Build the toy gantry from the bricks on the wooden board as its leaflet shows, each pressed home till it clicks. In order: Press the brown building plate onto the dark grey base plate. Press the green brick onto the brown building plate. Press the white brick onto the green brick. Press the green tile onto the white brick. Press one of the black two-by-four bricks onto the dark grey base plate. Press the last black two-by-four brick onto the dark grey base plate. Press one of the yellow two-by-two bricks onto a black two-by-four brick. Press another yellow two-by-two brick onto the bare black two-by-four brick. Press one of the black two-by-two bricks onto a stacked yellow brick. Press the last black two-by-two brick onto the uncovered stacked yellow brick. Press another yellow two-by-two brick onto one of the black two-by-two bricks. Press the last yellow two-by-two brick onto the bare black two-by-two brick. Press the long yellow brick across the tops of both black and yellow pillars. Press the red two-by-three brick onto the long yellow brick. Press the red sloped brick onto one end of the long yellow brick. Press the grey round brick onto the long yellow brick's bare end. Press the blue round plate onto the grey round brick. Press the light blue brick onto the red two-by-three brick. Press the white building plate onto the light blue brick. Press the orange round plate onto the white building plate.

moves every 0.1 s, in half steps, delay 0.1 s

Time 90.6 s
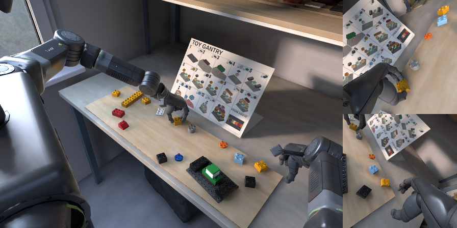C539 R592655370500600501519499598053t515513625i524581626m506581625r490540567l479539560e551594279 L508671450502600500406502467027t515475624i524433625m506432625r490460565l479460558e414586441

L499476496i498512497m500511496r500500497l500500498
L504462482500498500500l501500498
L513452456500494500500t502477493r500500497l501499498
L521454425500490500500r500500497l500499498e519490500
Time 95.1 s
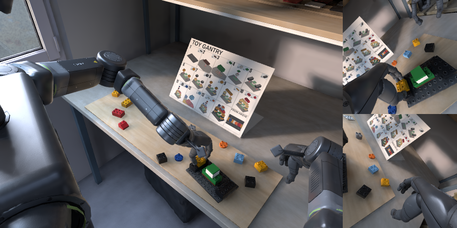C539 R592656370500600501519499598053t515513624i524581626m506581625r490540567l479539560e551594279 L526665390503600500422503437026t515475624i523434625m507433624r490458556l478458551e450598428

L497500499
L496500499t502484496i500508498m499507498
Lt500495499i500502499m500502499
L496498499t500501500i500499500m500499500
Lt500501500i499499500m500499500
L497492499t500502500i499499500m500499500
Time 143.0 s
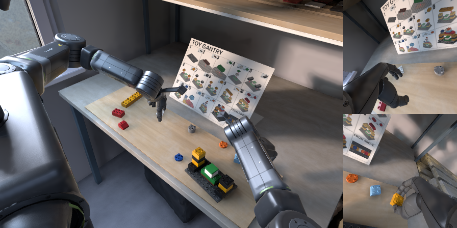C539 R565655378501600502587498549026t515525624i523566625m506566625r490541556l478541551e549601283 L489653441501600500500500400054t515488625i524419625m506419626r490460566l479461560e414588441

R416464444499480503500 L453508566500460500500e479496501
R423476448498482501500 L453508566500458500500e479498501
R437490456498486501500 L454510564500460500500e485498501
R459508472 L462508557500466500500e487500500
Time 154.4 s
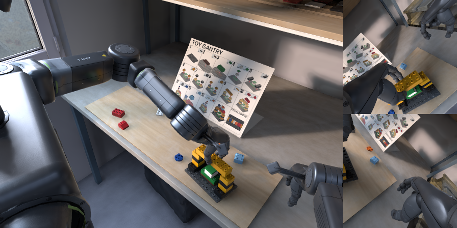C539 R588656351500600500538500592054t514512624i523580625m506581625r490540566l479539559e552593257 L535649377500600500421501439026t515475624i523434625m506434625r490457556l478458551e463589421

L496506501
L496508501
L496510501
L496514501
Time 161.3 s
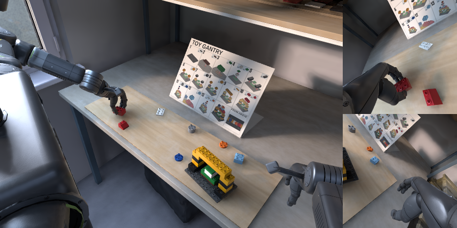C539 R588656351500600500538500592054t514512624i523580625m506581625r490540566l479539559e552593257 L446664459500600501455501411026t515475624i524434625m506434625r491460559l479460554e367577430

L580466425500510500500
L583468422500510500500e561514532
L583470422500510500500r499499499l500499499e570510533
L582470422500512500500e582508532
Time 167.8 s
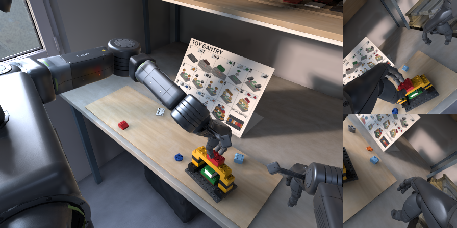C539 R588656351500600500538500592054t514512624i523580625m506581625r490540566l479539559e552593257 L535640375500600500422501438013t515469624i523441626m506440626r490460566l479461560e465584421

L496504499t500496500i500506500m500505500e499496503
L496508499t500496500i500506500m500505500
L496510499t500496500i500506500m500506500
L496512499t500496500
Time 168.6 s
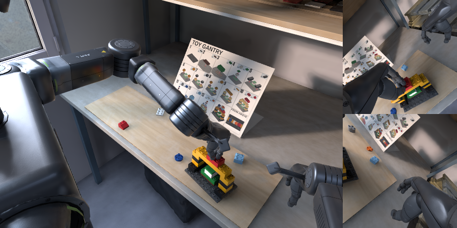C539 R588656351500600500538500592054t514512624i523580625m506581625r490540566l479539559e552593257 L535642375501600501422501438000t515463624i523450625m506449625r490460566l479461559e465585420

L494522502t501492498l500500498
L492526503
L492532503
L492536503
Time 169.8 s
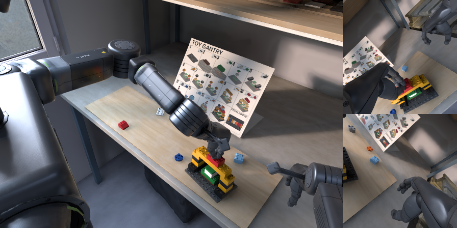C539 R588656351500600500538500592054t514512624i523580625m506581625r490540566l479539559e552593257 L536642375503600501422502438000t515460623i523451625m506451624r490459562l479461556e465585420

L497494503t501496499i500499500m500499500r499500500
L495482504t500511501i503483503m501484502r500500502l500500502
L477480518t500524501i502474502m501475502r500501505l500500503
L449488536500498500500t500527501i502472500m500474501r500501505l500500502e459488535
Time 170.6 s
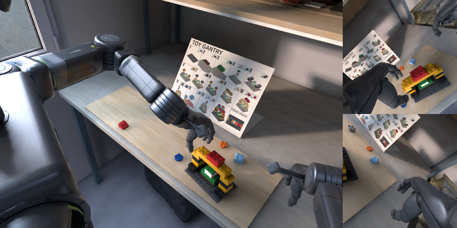C539 R588656351500600500538500592054t514512624i523580625m506581625r490540566l478539559e552593257 L521641387503600501423503436052t515487624i524420626m506420625r490460566l478460558e453584430

L413524569498494501500e396504543
L413526569498494501500e390504537
L413524569500494500500e387500529
L413524569
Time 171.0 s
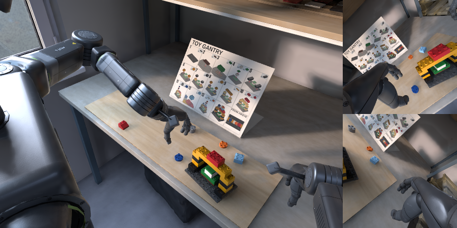C539 R588656351500600500538500592054t514512624i523580625m506581625r490540566l479539559e552593257 L504646401503600500426502433054t515488624i524419626m506419625r490460566l479461559e431585439

L413524569500494500500
L413524569500494500500
L415524568500494500500
L413526569501494502500
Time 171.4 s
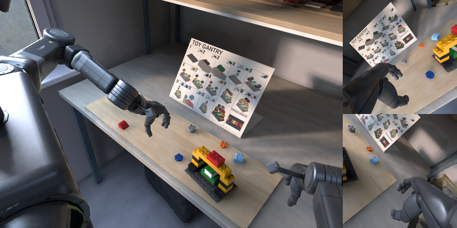C539 R588656351500600500538500592054t514512624i523580625m506581625r490540566l478539559e552593257 L487651415503600500428502430054t515488624i524419626m506419625r490460566l479461559e407584441

L415524568500494500500
L417524568500494500500
L415524568500494500500
L417526566500496500500
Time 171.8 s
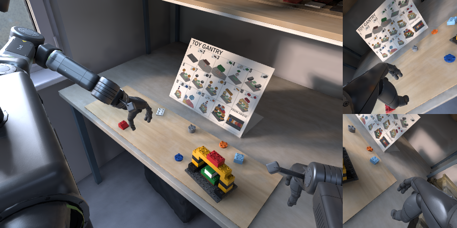C539 R588656351500600500538500592054t514512624i523580625m506581625r490540566l479539559e552593257 L467657431503600500432502427054t515488624i524419626m506419625r490460566l479461559e378581436

L420528563500496500500
L425532559500496500500
L444530546500496500500
L462528532
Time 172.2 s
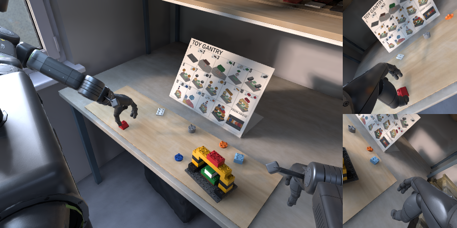C539 R588656351500600500538500592054t514512624i523580625m506581625r490540566l479539559e552593257 L453663442503600500433502425054t515488624i524419626m506419625r490460566l479461559e368578430

L484516514
hold
hold
L499498498
hold
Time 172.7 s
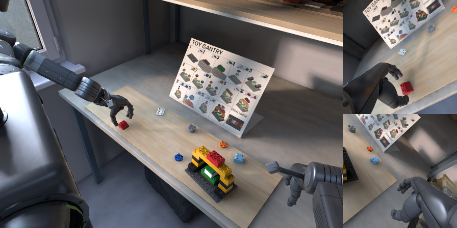C539 R588656351500600500538500592054t514512624i523580625m506581625r490540566l479539559e552593257 L450666445503600500434502425054t515488624i524419626m506419625r490460566l479461559e365577429

L499502498t500496500i500504500m500504500
L499512496t500494500i500505500m500505500
L498522494501500502500i500505500
L499524496t500496500i500506500m500505500
L499520498t500496500i500506500m500505500
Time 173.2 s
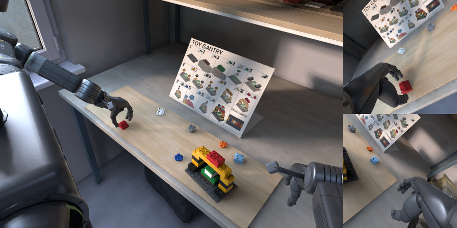C539 R588656351500600500538500592054t514512624i523580625m506581625r490540566l479539559e552593257 L450669444502600500434502425044t515483624i524424626m506424625r490460566l479461559e366577429

Lt500496500i500506500
Lt500496500i500506500m500504500
Lt500496500i500506500m500504500
Lt500496500i500506500m500504500
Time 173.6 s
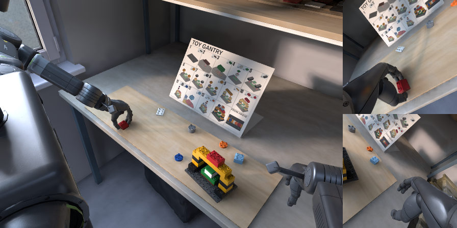C539 R588656351500600500538500592054t514512624i523580625m506581625r490540566l479539559e552593257 L450672444502600500434501425034t515479625i524431626m506429625r490460566l479461559e368578430

L499498498t500495500m500504500
Lt500500499i500501499m500504500
Lt500497499i500503499m501500500
Lt501488497i499508498m500504498r500500499l500500499
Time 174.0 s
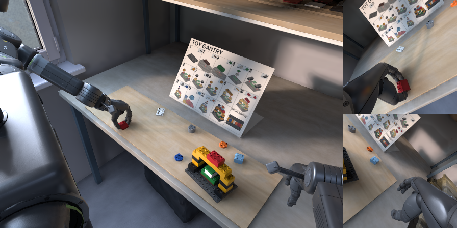C539 R588656351500600500538500592054t514512624i523580625m506581625r490540566l479539559e552593257 L450672444502600501434502425029t515478625i524434626m506433625r490460566l479461559e368578430

Lt502478495i498512497m500507497r500500497l500500497
Lt503473492i498514496m499511496
Lr500500497
Lr500500497l501499498
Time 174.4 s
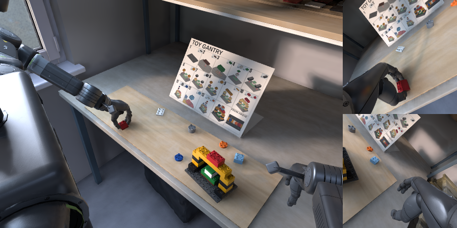C539 R588656351500600500538500592054t514512624i523580625m506581625r490540566l478539559e552593257 L450672444502600500434502425026t515476624i524435626m506434625r490460564l479461557e368578430

L501498497t503475493l501499498
L503498497r500500497l501499498
Lr500500497l500500498
hold
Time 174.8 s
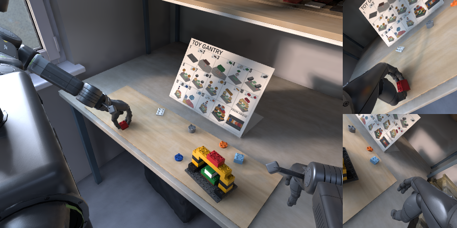C539 R588656351500600500538500592054t514512624i523580625m506581625r490540566l479539559e552593257 L450672444502600501434502425026t515475624i524435626m506434625r490460560l479460554e368578430

Lr500499497l500500498
hold
hold
L501488496r499499499l500499499
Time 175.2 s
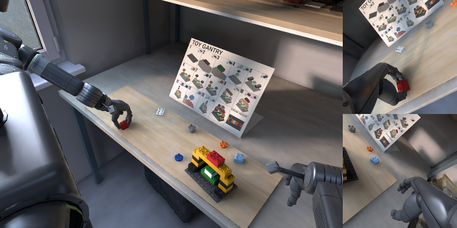C539 R588656351500600500538500592054t514512624i523580625m506581625r490540566l479539559e552593257 L450672444502600500434502425026t515475624i524435626m506434625r491459557l479460552e368578430

L504472494
L523458480
L546452461500502500500i498515495r500498499
L569454441500504500500
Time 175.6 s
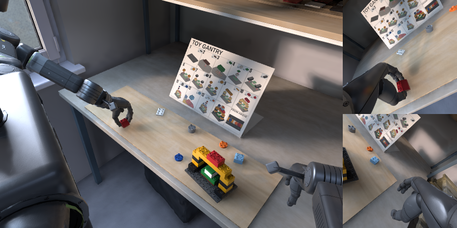C539 R588656351500600500538500592054t514512624i523580625m506581625r490540566l479539559e552593257 L453666442502600500434502425026t515475624i524435626m506434625r490459556l478459551e367578430

L579456434500504500500e568514534
L587458427500504500500
L588460428500506500500
L587466425500506500500
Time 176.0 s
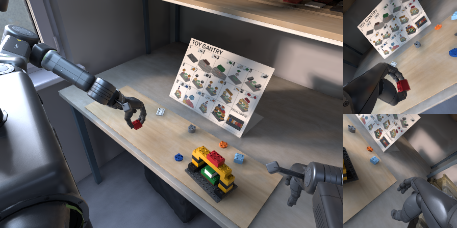C539 R588656351500600500538500592054t514512624i523580625m506581625r490540566l478539559e552593257 L469658429502600500432502427026t515475624i525435626m506434625r490457556l478459551e380580436

L587464425500506500500
L587464425500506500500e624510518
L585464425500506500500e627504508
L585464425501506497500e628502497
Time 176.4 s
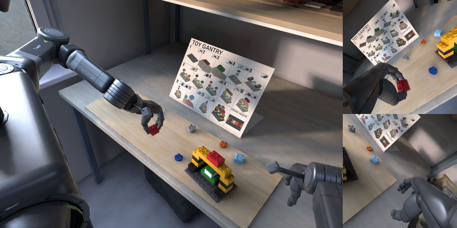C539 R588656351500600500538500592054t514512624i523580625m506581625r490540566l479539559e552593257 L487651414502600500429502430026t515475624i525435626m506434625r490457556l478459551e402584441

L587464425501506497500e625500490
L587464427500506500500
L585464427500506500500
L585464427
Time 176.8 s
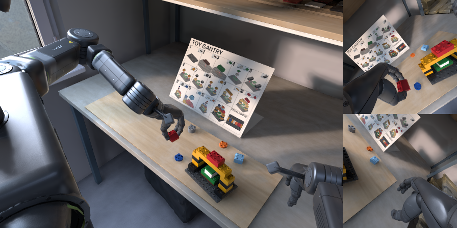C539 R588656351500600500538500592054t514512624i523580625m506581625r490540566l478539559e552593257 L505644399502600500426502433026t515475624i525435626m506434625r490457556l478459551e428584440

L585464427499504498500e608486458
L585464427499506498500
L585466427499506498500
L585474425500506500500
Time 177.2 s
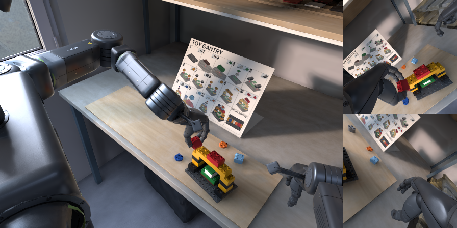C539 R588656351500600500538500592054t514512624i523580625m506581625r490540566l478539559e552593257 L523637384503600500423502436026t515475624i525435626m506434625r490457556l478459551e450582431

L587482427e588494430
L575502435501504497500t504475493e571502436
L561526448501504497500e552514447
L534542470
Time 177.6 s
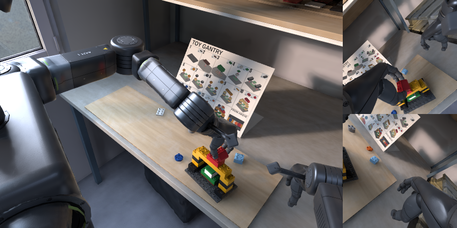C539 R588656351500600500538500592054t514512624i523580625m506581625r490540566l478539559e552593257 L540636370503600501422502438026t515476624i525435626m506434625r490457556l478459551e468581418

L513538489
L498526501
hold
hold
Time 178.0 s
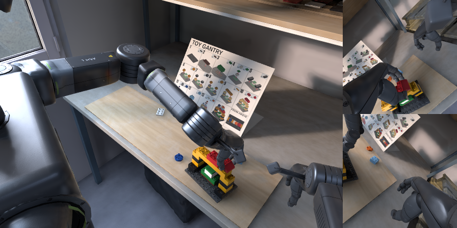C539 R588656351500600500538500592054t514512624i523580625m506581625r490540566l479539559e552593257 L543643368503600501421503439026t515476625i525435626m506434625r490457556l478459551e472586413

L498498501
hold
hold
L495502504497498499500
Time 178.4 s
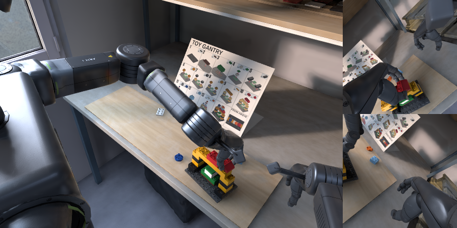C539 R588656351500600500538500592054t514512624i523580625m506581625r490540566l478539559e552593257 L543643368503600501421503439026t515476625i525435626m506434625r490457556l478459551e472586413

L492506507497494497500
L490506508497494497500
L493504504
L496506501
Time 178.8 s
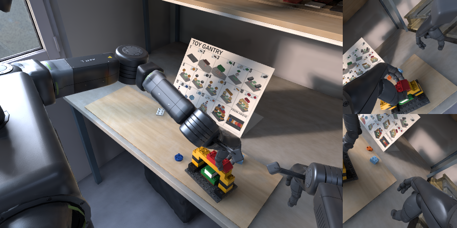C539 R588656351500600500538500592054t514512624i523580625m506581625r490540566l479539559e552593257 L542644369504600499423503436026t515476625i525435626m506434625r490457556l478459551e471587414

L498508501
L496508499
L496510499
L496514499
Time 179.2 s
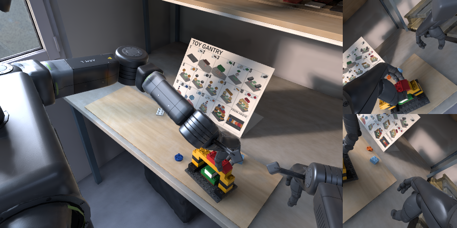C539 R588656351500600500538500592054t514512624i523580625m506581625r490540566l479539559e552593257 L542645369505600499423503436026t516476625i525435626m506434625r490457556l478459551e470588414

L496516499500500500500
L496516499
L496520499
L496522499
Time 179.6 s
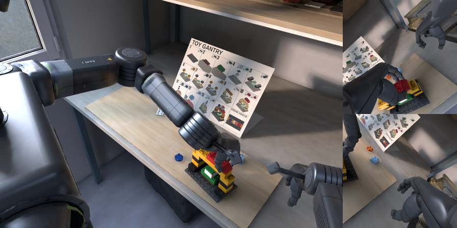C539 R588656351500600500538500592054t514512624i523580625m506581625r490540566l479539559e552593257 L542647369505600499423504436026t516476625i524435625m506434624r490457556l478459551e470589414

hold
hold
hold
L494506500t503477493i497513496m500508497
L494502500t501489498i499506499m500504499
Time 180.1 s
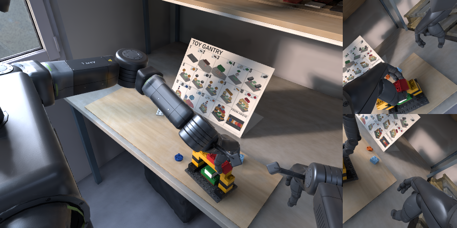C539 R588656351500600500538500592054t514512624i523580625m506581625r490540566l479539559e552593257 L542648369505600499423503436026t516476625i525435625m506434624r490457556l478459551e470590414

L494500500t500501500i501500500m499500500
L494496500i501499500m500499500
L494482500t500502500i500499500m500499500e503484501
L495466504t500502500i499498500m500498500
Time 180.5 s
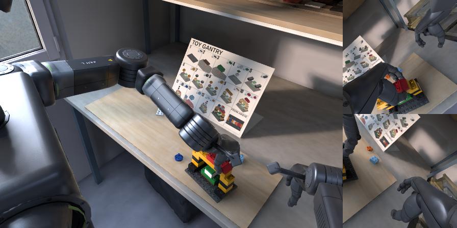C539 R588656351500600500538500592054t514512624i523580625m506581625r490540566l479539559e552593257 L542648369505600499423503436030t516478625i525433626m506433625r490457556l478459551e470590414

L492446520t500504500i500497500m500497500
L486438540t500509499i500489499m500491500r500502504l500500503
L478456573500498500500t500509499i499487499m500488500r500501504l500501503
L470486599501498502500t500506500r500502507l501502506e439486556
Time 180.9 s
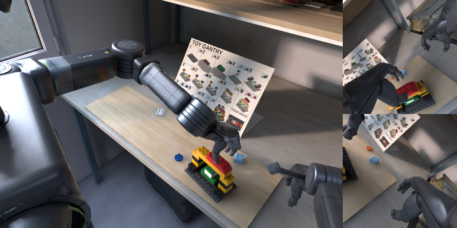C539 R588656351500600500538500592054t514512624i523580625m506581625r490540566l479539559e552593257 L540638374505600499423503436042t515484624i525427626m506426625r490458558l478459553e468584418

L468512612i499495500e425494561
L468524614501498502500r500500504l500500503e424498555
L468530612t500499500r500500502l500500502
L467532610501498502500r500500502l500500502
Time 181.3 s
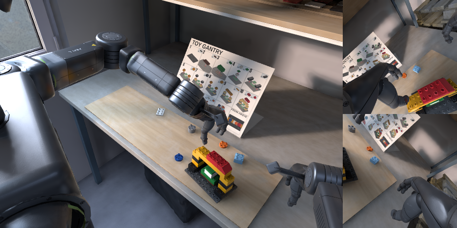C539 R588656351500600500538500592054t514512624i523580625m506581625r490540566l479539559e552593257 L534641399503600500424502435054t515488625i524419625m506419625r490459564l478460558e450583431

L467534610501498502500
L467534610501498502500e434504529
L468538608501498502500r500500501
L471544602
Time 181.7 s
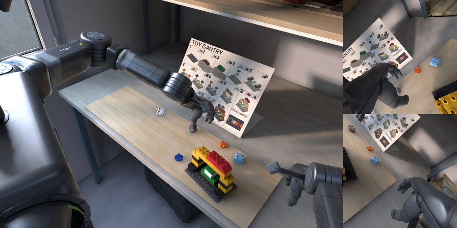C539 R588656351500600500538500592054t514512624i523580625m506581625r490540566l479539559e552593257 L528648418502600500425501434053t515487624i524419625m506419625r490459565l479461559e439584436

L474558591501498502500
L479562575
L486556547
L492542522e501512497
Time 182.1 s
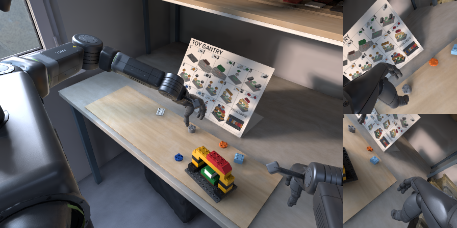C539 R588656351500600500538500592054t514512624i523580625m506581625r490540566l479539559e552593257 L523660436501600500425500433053t515487624i524419625m506419625r490459566l479461559e431588438

L497524505e506504498
Le504502499
hold
L497496499
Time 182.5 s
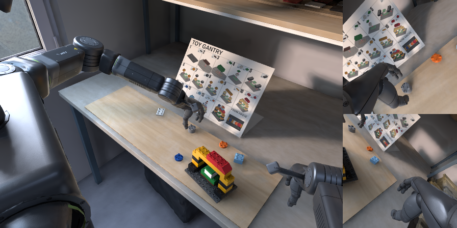C539 R588656351500600500538500592054t514512624i523580625m506581625r490540566l479539559e552593257 L523664438501600500426501433053t515487624i524419625m506419625r490459566l479461559e431590438

hold
hold
L499516498t500497500i500503500m500502500
L499532498t500495500i500505500m500504500
L499536498i500505500m500504500
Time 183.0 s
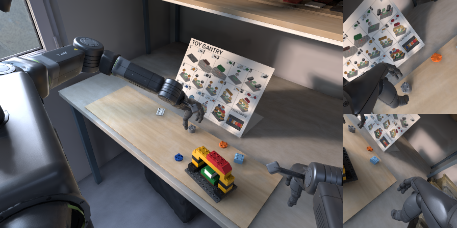C539 R588656351500600500538500592054t514512624i523580625m506581625r490540566l479539559e552593257 L523667438501600500425501433049t515485624i524421625m506421625r490459566l479461559e431592438

L499524498t500496500i500505500m500504500
L497510499500500500500t500496500i500505500m501504500
L497502499t499496500i500505500m501504500
Lt499496500i500505500m500504500
